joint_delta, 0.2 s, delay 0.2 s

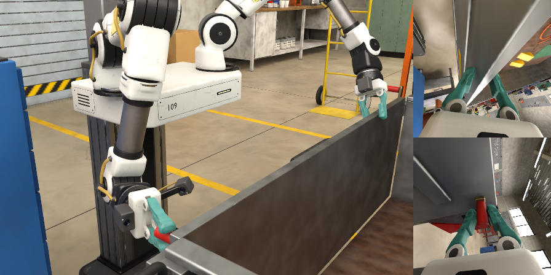R joints 25 66 -14 121 -10 -99 -80, 441 -419 292, 94 -35 2, -1 3 100, 17. L joints 46 41 16 104 42 38 17, 485 317 315, 40 -42 -81, 90 1 43, 24. Torso joints 534. Camera 823 -780 627, -61 72 -33, 77 64 0

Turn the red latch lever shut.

R487567488447527449398483 L513509515495513489468476
